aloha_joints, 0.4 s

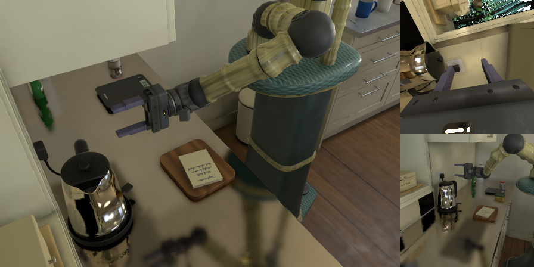R joints -65 67 -57 127 23 -64 -45, 637 144 335, 100 0 0, 0 0 100, 63. Torso joints 888. Camera 820 806 880, -39 -64 -66, -85 52 0
[-1.140, 1.171, -1.003, 2.215, 0.406, -1.108, -0.789, 0.58, 0.888]

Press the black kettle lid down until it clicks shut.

done
